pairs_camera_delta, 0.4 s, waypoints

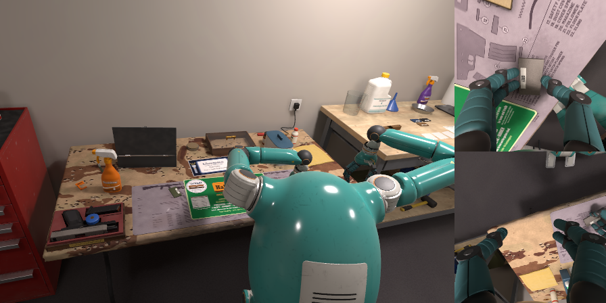R 587 124 1293, -9 84 54, -100 -6 -7, 76, tips 0 -47 146, 12 46 147, -12 46 147. L 322 222 1415, -9 83 55, 59 49 -64, 35, tips 0 26 146, 12 -26 147, -12 -26 147. Base. Camera 943, 9 -83 -54

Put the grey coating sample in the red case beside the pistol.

R: position x=+1 y=+1 z=+1 rotation rx=-0.3 ry=+0.1 rz=+0.6 grip=+1 thumb thumb_x=+0 thumb_y=+0 thumb_z=+0 index index_x=+0 index_y=-1 index_z=+1 middle middle_x=+0 middle_y=+0 middle_z=+0 | L: position x=+0 y=-2 z=-1 rotation rx=-0.2 ry=-0.1 rz=+0.0 grip=-12 thumb thumb_x=+0 thumb_y=-6 thumb_z=-2 index index_x=+0 index_y=+7 index_z=-2 middle middle_x=+0 middle_y=+6 middle_z=-2 | base forward=+0 left=+0 turn_left=+0.0
